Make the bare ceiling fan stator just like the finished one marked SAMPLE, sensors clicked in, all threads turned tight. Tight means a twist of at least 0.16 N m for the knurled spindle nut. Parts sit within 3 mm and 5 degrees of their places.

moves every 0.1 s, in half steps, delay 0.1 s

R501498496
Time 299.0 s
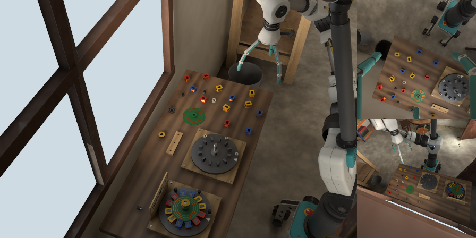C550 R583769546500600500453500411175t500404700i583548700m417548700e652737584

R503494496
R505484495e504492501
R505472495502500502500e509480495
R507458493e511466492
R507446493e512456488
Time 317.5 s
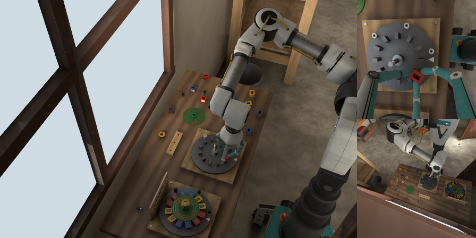C550 R544821473494600506562509422022t500483698i515508699m485509699e579715544

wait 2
R503500496t500507498i486495496
R503502496
R503506496500498500500
R502510498
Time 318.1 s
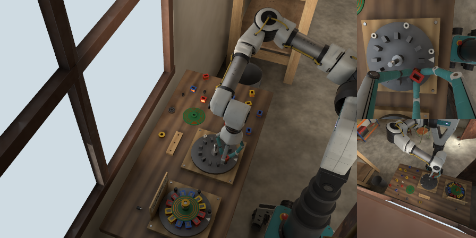C550 R544822473494600506562508422022t500483698i515509699m485509699e579715544

R502512498
R502514498
R501514496
R501514496
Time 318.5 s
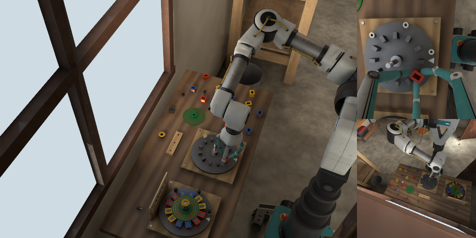C550 R544824473494600506562508422022t500483698i515509699m485509699e578717544

R500514498
R500514498i487494495m513495496
R500514498
R500512498
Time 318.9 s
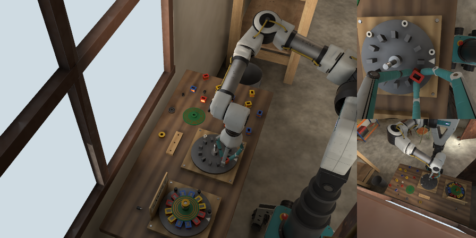C550 R544826473494600506562508422022t500483698i515509699m485509699e578718544

hold
hold
hold
hold
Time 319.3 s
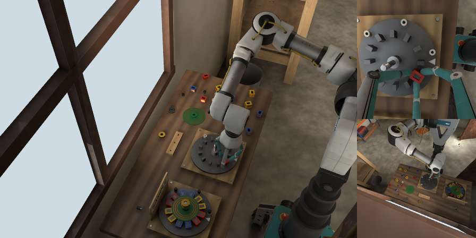C550 R544828473494600506562508422022t500483698i515509699m485509699e578719544

hold
R503500496t500504499i491496497m509497497
Rt500501499i497499499m503499499
R503502494t500499500i501500500m499500500
Rt500499500i501501500m499501500
Rt500498500i501501500m498501500
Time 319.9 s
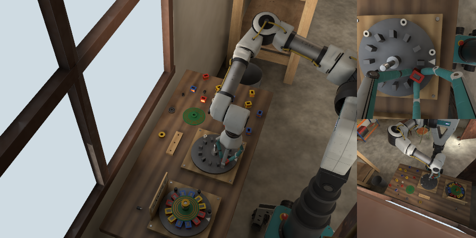C550 R544828473494600506562508422025t500482698i517509699m484509699e578719544

R502494498i501501500
R504478501502496500500t500499500e506482503
R507458507502488498500e514470512
R522446530503468496500i501501500m499501500
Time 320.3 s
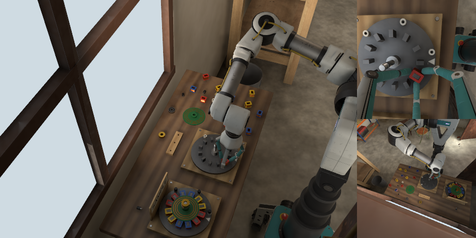C550 R545827473494600506563509423028t500480698i518510699m482510699e578717544

R544444559503444492500
R567456595505418491500t500499500
R586470620506398487500t500499501
R597484636506386485500t500498501i501500500e621490615
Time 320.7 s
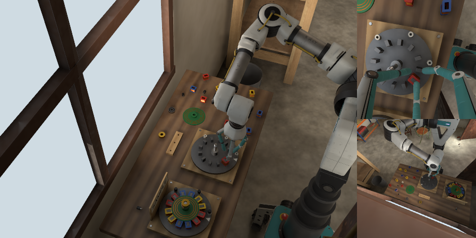C550 R551819482495600507583508445030t500479699i519511699m481511699e588713555

R601494640504384484500e635494613
R596504631504388484500m499500500
R588512618504398486500
R573526596504414486500
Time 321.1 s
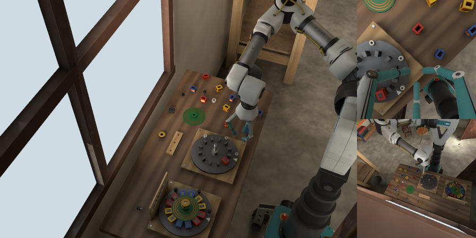C550 R566819504498600507600502501032t500478699i519511699m481511699e608712572

R554538573503432490500
R534546545501456492500
R519546523
R509534507
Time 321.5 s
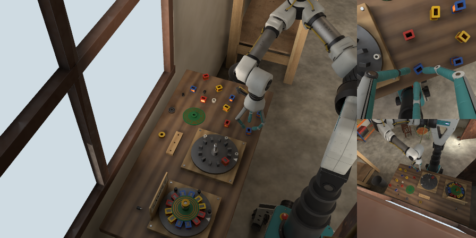C550 R573823515500600508594497533032t500478699i519511699m480511699e616715577

hold
hold
hold
hold
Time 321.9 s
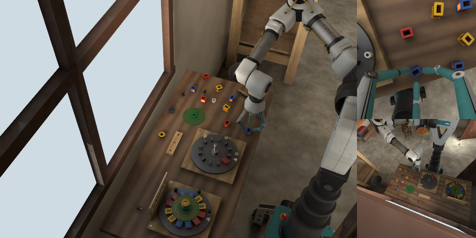C550 R574828516501600508593496537032t500478699i519511699m480511699e616718578

R501512496502498500500t500497500i503502500m498501500
R499524494t500496500m497502500
R501534494
R501536496e490518499
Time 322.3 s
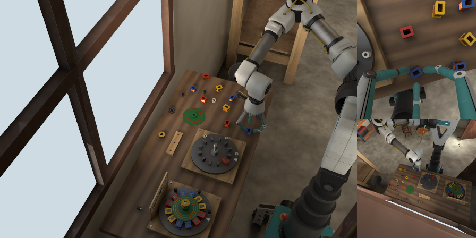C550 R574831516501600509593495538039t500474699i522513699m478513699e615719577

R501526496
R500516498
hold
hold
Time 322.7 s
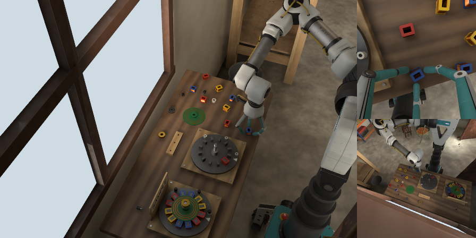C550 R574834516501600509593495538039t500474699i522513699m477513699e613721577

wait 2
Rt500505500i496498500m504498500
R502500498
R502500498498502500500t500505500i496498500m504498500
Rt500505500i496498500m504497500
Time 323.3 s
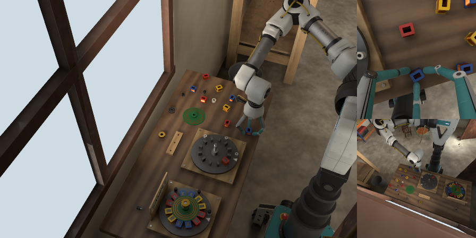C550 R574835516501600509593496538032t500478699i520511699m480512699e613721577

Rt500505500i496498500m504497500
R501498496500500500500t500505500i496497500m504498500
Rt500502499i498499499m502499499
Rt500505498i493496497m507495497
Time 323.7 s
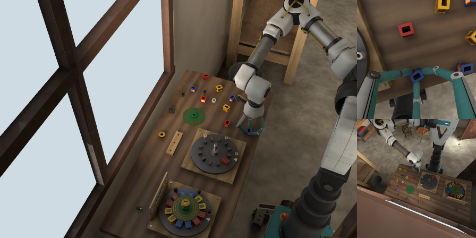C550 R575835516501600508593496537025t500482700i517510700m483510700e614721577

Rt500508497i489493496m511493496
R500494498
R500470498500498500500t500508498
R497440493500496500500t500509497
